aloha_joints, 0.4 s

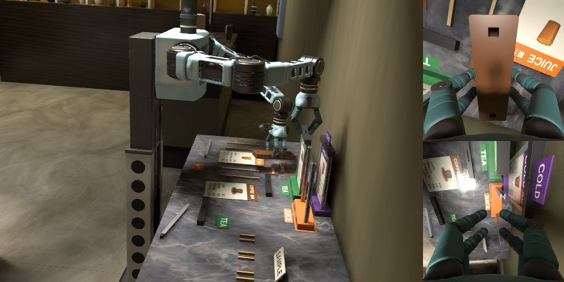R joints 91 41 -90 96 -91 89 -124, 507 -161 319, 4 0 -100, 100 -2 4, 20, tips 18 -18 131, 19 18 131, -19 18 131, -19 -18 131. L joints 58 48 -90 94 71 -68 -21, 430 212 79, -6 -6 -100, -36 93 -3, 51, tips 18 33 130, 19 -34 131, -19 -34 131, -19 33 131. Torso joints 793. Base. Camera 329 -1657 782, -9 94 -34, 99 12 5
[1.009, 0.843, -1.565, 1.642, 1.236, -1.192, -0.358, 0.46, 0.018, 0.033, 0.130, 0.019, -0.034, 0.131, -0.019, -0.034, 0.131, -0.019, 0.033, 0.131, 1.593, 0.714, -1.570, 1.667, -1.583, 1.559, -2.166, 0.18, 0.018, -0.018, 0.131, 0.019, 0.018, 0.131, -0.019, 0.018, 0.131, -0.019, -0.018, 0.131, 0.793, 0.000, 0.000, 0.000]

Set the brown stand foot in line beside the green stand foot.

[0.962, 0.833, -1.504, 1.582, 1.186, -1.198, 0.178, 0.32, 0.018, 0.009, 0.124, 0.019, 0.004, 0.117, -0.019, 0.004, 0.117, -0.019, -0.004, 0.117, 1.593, 0.715, -1.570, 1.670, -1.583, 1.559, -2.165, 0.18, 0.018, -0.017, 0.131, 0.019, 0.018, 0.131, -0.019, 0.018, 0.131, -0.019, -0.018, 0.131, 0.793, 0.000, 0.000, 0.000]
